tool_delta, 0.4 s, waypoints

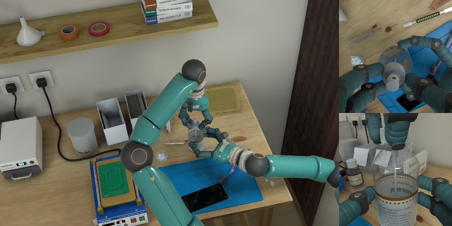R 18 1208 1005, -75 17 64, 64 0 76, 46, tips 0 -31 145, 12 33 146, -12 32 146. L 11 1135 1010, -1 100 0, 91 1 -41, 20, tips 0 20 145, 12 -22 147, -12 -14 146. Camera 1315, -5 73 68, 100 7 0

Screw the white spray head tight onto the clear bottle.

R500498500501500499485t500532487i500474492m500475493 L500500500500500501526t500512501i500490499m500479500
